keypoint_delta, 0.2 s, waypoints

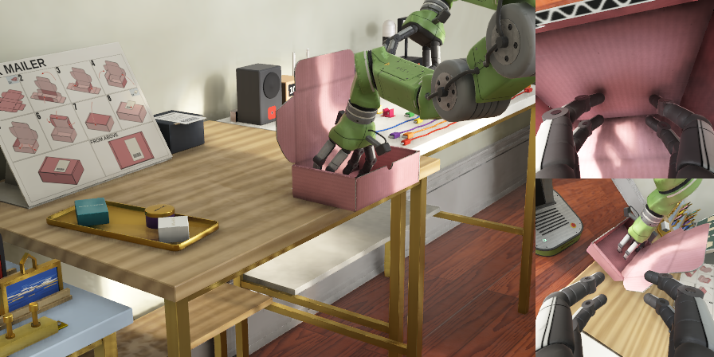R 281 326 1805, -49 72 -49, -81 -58 -5, 55, tips 18 -35 146, 18 35 147, -18 36 147, -18 -35 146. L 132 512 1647, -24 93 29, -77 0 -64, 61, tips 18 41 146, 18 -36 145, -18 -39 146, -18 39 146. Base. Camera 1316, -1 29 96, 100 3 0

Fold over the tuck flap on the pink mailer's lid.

R490491526490477465482477501t500500500i500500500m500500500r500499500 L501518497498501495505501501t501497500i500497502m500500500r500500500 B500500500
